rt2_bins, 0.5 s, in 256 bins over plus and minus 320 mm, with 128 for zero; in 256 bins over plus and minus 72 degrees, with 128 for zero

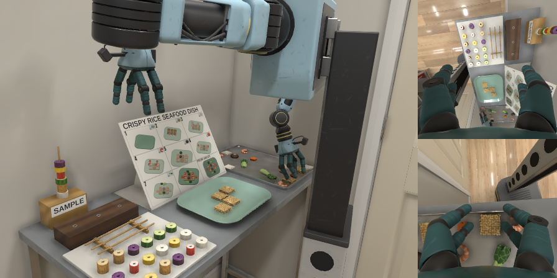R 52 -376 45, -41 12 -91, 29 96 0, 52, tips 19 -34 131, 19 34 131, -19 33 131, -19 -34 131. L 341 239 391, 0 0 -100, 93 -36 0, 112, tips 19 66 131, 19 -66 131, -19 -66 131, -19 66 131. Base. Camera -134 899 560, 38 -87 -30, -91 -41 4

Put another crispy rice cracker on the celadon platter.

0 127 131 127 128 128 126 136 128 128 128 128 128 128 128 128 128 128 128 128 128 128 128 128 128 128 0 128 128 128 128 128 128 128 128 128 128 128 128 128 128 128
